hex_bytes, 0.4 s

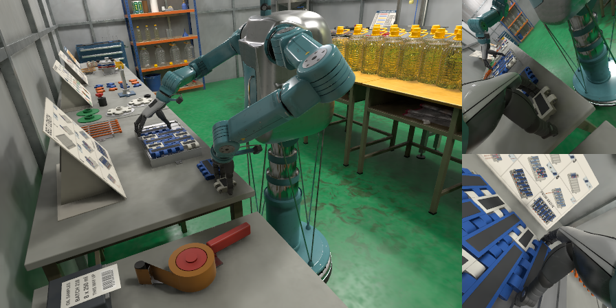R -364 461 1236, -7 99 8, -91 -3 -42, 96, tips 15 -20 119, 21 112 121, 4 111 123. L -56 497 829, 0 100 0, 32 0 -95, 77, tips 15 -1 124, 21 -93 126, 4 -92 125. Base. Camera 1365, -3 43 90, 100 8 0

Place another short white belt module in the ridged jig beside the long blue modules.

8057FE82B80080080000080080080080080080080080080080080080080080080056B8017A68027FF84880180184B800800800800
